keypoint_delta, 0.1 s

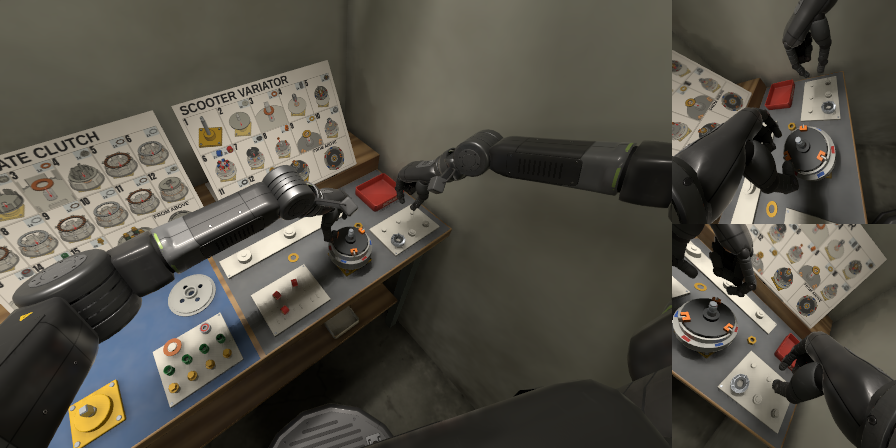R 178 533 514, 0 100 0, -71 0 70, 7, tips 15 31 125, 16 63 126, 6 44 74, -10 40 66, -22 39 60. L 9 539 437, 17 98 -7, -41 1 -91, 25, tips 16 -19 107, 16 -75 108, 6 -44 74, -10 -40 66, -21 -39 60. Base. Head -15 50. Camera 665, 0 77 64, 100 0 0

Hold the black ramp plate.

R500500500497500503503500497t500500499i500500499m500500500r500500500l500500500 L523503501510498491507499501t500500500i500500500m500500501r500500500l500500500 B500500500 E500500
